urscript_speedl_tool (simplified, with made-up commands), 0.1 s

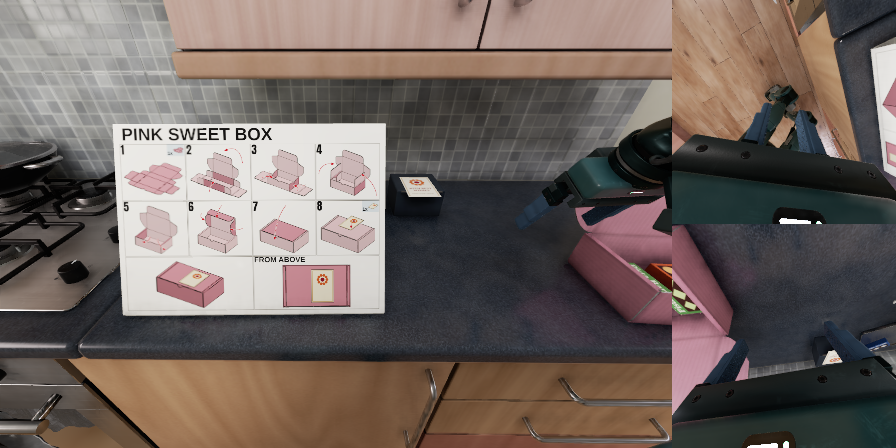R 359 222 353, -2 88 47, -100 2 -7, 106. L -347 222 82, 0 100 -1, 63 0 78, 36. Base. Camera 355, 0 55 84, 100 0 0

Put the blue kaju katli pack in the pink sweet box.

right: speedl(in_tool([0.000, 0.000, 0.000, 0.00, 0.00, 0.00]), a=5)
right: rq_move(9)
left: speedl(in_tool([0.000, 0.000, 0.000, 0.00, 0.00, 0.00]), a=5)
left: rq_move(172)
set_base([0.014, 0.009, 0.51])
